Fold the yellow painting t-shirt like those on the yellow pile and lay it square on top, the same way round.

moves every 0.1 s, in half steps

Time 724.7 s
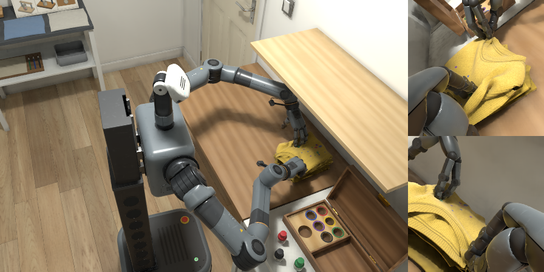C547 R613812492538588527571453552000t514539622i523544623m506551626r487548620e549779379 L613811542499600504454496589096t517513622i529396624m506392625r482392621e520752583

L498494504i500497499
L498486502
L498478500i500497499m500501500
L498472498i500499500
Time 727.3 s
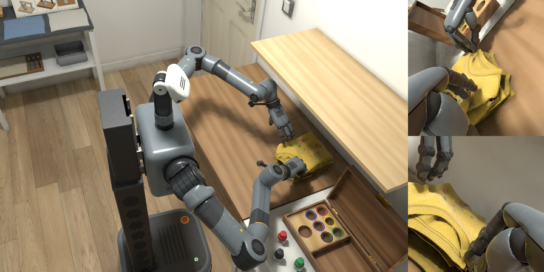C547 R613812492538588527571453552000t514539622i523544623m506551626r487548620e549779379 L597804541520597515453496588096t517512622i529394623m506393625r482392621e500745596

L500526508
R498500500 L498524504500502500500
R496500500500500502500 L496520500
R496500502 L494516496
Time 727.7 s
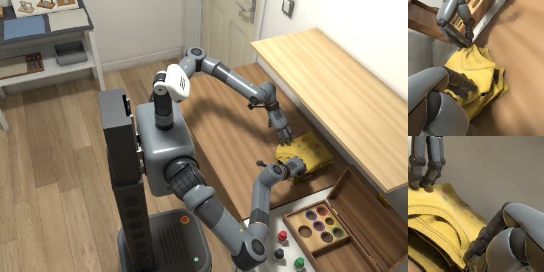C547 R612812492538588527572453552000t514539622i523544623m506551626r487548620e549779379 L597809542520597514454496589096t517512622i529394623m506393625r482392621e500747596

R498500502498500502500 L492512494
R496500502 L492508494
L492506494
R496502500500500502500 L492504494
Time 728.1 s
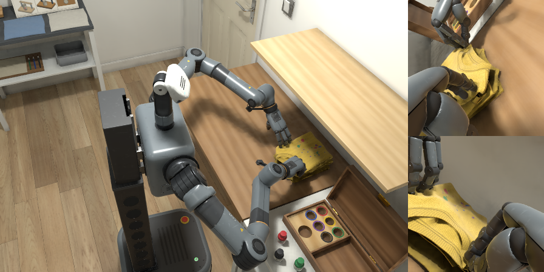C547 R612812492537589527572454552000t514539622i523544623m506551626r487548620e549779380 L595811541520597514454496589096t517512622i529394623m506393625r482392621e499748597

R496502502 L492500494
R496500502498500502500 L494500496
L496500498
R498500500 L496494500m500499500
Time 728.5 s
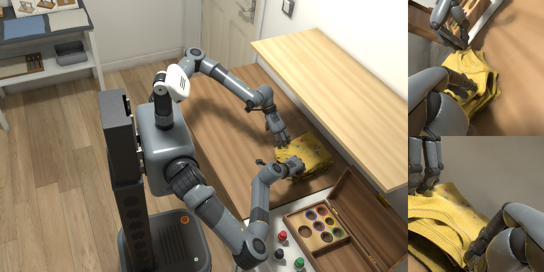C547 R611812492536590526573456553000t514539622i523544623m506551626r487548620e550778380 L594811540520597515454496589096t517512622i529394623m506393625r482392621e498748597

L498486500i500501500
L500478498
L500472500
L502468502i500499500e498478500
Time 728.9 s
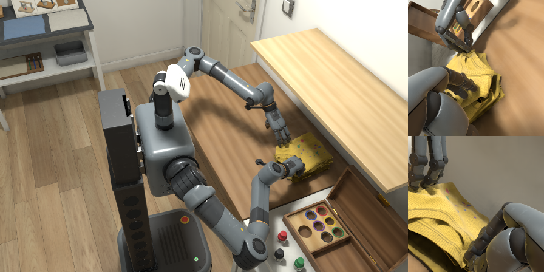C547 R611812492536590526573456553000t514539622i523544623m506551626r487548620e550778380 L594807540520597515454496589096t517512622i529395623m506392625r482392621e498746597

L502468502e498478500
R500500500 L500480502e500494500
L500494500e496500502
hold
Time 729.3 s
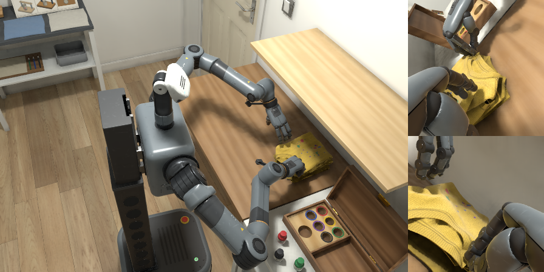C547 R611812492536590526573456553000t514539622i523544623m506551626r487548620e550778380 L594803540520597515454496589096t517512622i529394623m506392625r482392621e498743597

hold
R500498500500498502500m500492495 L500496500498494500500
R498498498498498502500t504505498i500504501m500500498r499508502 L498492500496488500500
R496498498498500502500t503489501i502520504m500513500r498518502 L498490502496484500500
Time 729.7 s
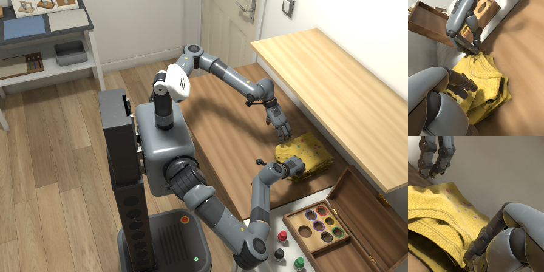C547 R611812492535590526573457553000t514539622i523545623m506552626r487549621e550777380 L594802540519597514450497587096t517512622i529394623m506392625r482392621e497743598

R496498498498500502500t502477501i503530502m500523500r497528501 L498488500496482500500
R496498498498500502500t502476502i503532501m500527500r498521499 L496488500494480502500
R496498496498500504500t501484501i502519499m500516499r499511499 L496488500494478502500
R494496496498500504500i501510498m500507498r499506499 L494486500494476500500
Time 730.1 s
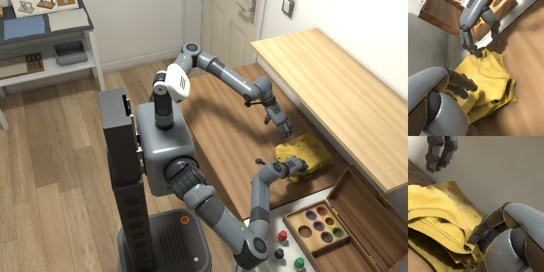C547 R610812492533591525573459554039t516519624i526573626m506575626r485574622e550776379 L593800541517598513439500579096t517512622i529394623m506392625r482392621e495742598

R494496496496500504500 L494486500492474500500
R496496496496500504500i500501499 L494486498492474502500
R496494496498500504500 L494484498492472502500
R494492496498500504500 L492486498492470500500
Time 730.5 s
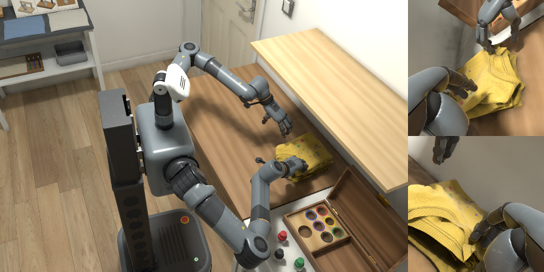C547 R609811491530593522575462555047t517515624i526578624m506578624r485578621e551774379 L592796540513598511424503565096t517512622i529394623m506392625r482392621e492742599

R492488496e506480498 L490486498492470500500
R492484494496500504500e506476494 L488486500492470502500
R490478492496500504500e504478496 L488488498492470502500
R488472492498500504500 L490490498492472502500m500501500
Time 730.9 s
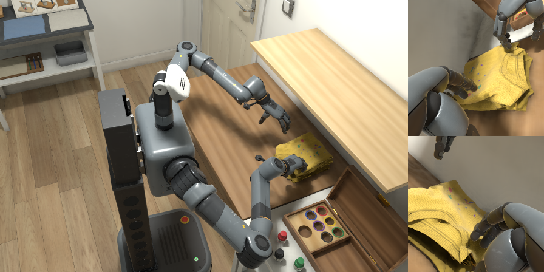C547 R607808490528594521576465556047t517515624i526578624m506578624r485578621e552770378 L590793540511599508411506545096t517512622i529394623m506392625r482392621e489741600

R488466490498500504500 L488490498492472502500
R490472492496496504500 L486490496494472500500e492492502
R492480492496494504500 L488492498494474500500
R492480488496492504500 L488492496494476502500
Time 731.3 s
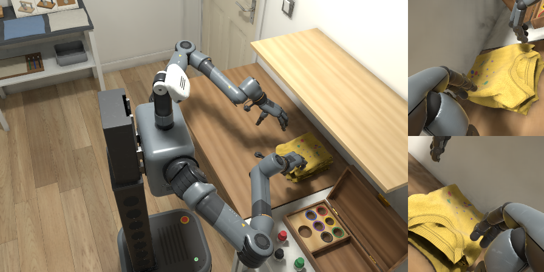C547 R604802487524595519575469558047t517515624i526578624m506578624r485578621e552764375 L587791540509600504403508522096t517512622i529394623m506393625r482392621e488741600

R492476484494490504500 L488494496494476502500
R492474480494488506500 L488494496494478502500
R492470476492488508500 L490496498494482502500
R490470470492486508500 L492496498496486500500
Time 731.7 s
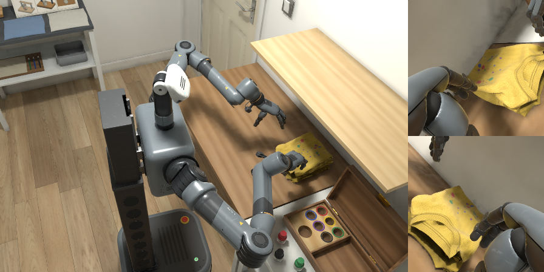C547 R602796483519597516571475566047t517515624i526578624m506578624r485578621e550755372 L584790539507600501400507505096t517512622i529394623m506393625r482392621e488741600

R490470464492486508500 L492498498498488500500
R490468458492486508500 L496498498498492500500
R490468454492486508500
R492470452492486508500 L500500500
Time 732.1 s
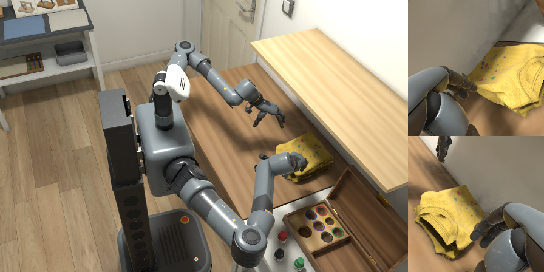C547 R600789474512599512565483574047t517515624i526578624m506578624r485578621e543742366 L583789538507600500400507499096t517512622i529394623m506393625r482392621e488741600

R492474450492486508500
R492474450494488508500
R494478454494490508500
R494480460496490506500
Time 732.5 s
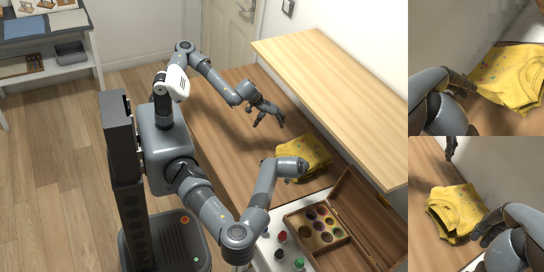C547 R598784463506600508558490581047t517515624i526578624m506578624r485578621e534732363 L583789538507600500400507499096t517512622i529394623m506393625r482392621e488741600

R496486468496492504500
R498492482
hold
R500500500500500502500
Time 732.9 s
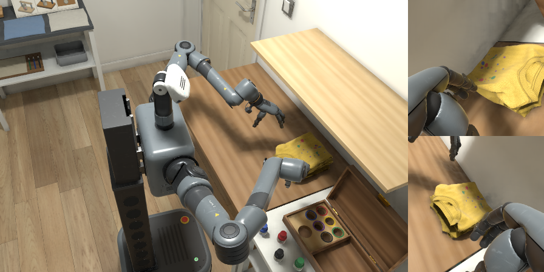C547 R597782458504600506555493583047t517515624i526578624m506578624r485578621e530729362 L583789538507600500400507499096t517512622i529394623m506393625r482392621e488741600

hold
hold
L522510500500500504500
L544520500500500506500
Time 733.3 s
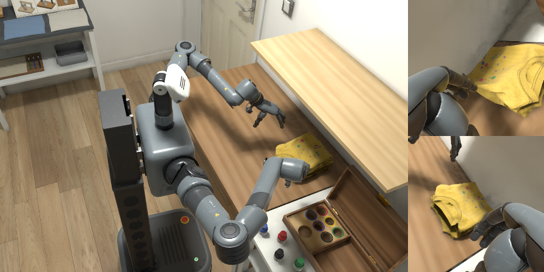C547 R597782458504600506555493583047t517515624i526578624m506578624r485578621e531729362 L585790538506600500400506499096t517512622i529394623m506393625r482392621e490742600

L552524498502502506500
L552520496502502506500
L550514496500500504500
L548512496500500504500
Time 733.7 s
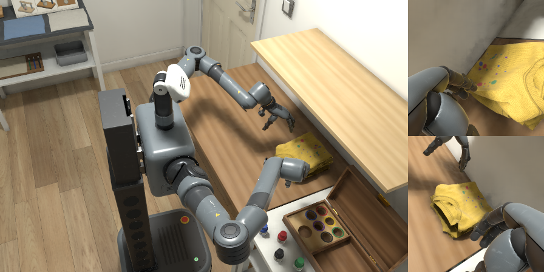C547 R597782458504600506555493583047t517515624i526578624m506578624r485578621e530729362 L596795538501600500400501500096t517512622i529394623m506393625r482392621e500745596

L546512496500500504500
L546510496500500504500e538500480
L544508494502502506500
L542506494502502504500
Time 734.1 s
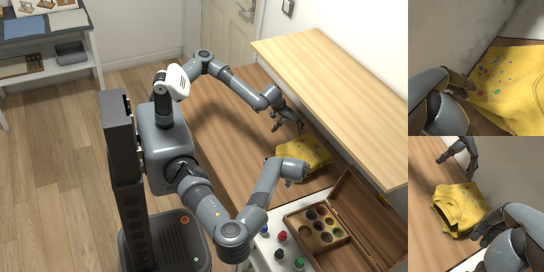C547 R597782458503600506555493583047t517515624i526578624m506578624r485578621e531728362 L606797537496600500400496501096t517512622i529394623m506393625r482392621e510746591

L538510496500500504500
L536510500500500504500
L532512502500500504500
L528514502500500504500
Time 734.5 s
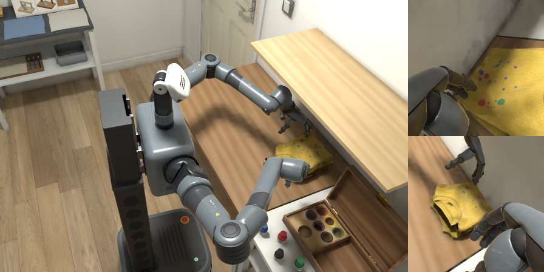C547 R597782458503600506555493583047t517515624i526578624m506578624r485578621e531728362 L614800536492600500400492501096t517512622i529394623m506393625r482392621e516748586

L520520504
L512526506
L508528506502500500500
L508526506
